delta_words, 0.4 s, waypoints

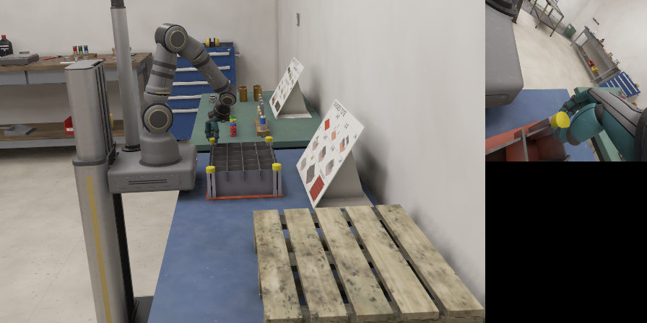R -134 550 1913, 1 100 -1, -58 2 81, 23, tips 12 21 104, 20 57 105, 5 57 105. Base. Camera 1444, -1 32 95, 100 3 0

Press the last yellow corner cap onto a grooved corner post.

R down 13 near 1 close 16t503526491i499486496m499488495 B500500500
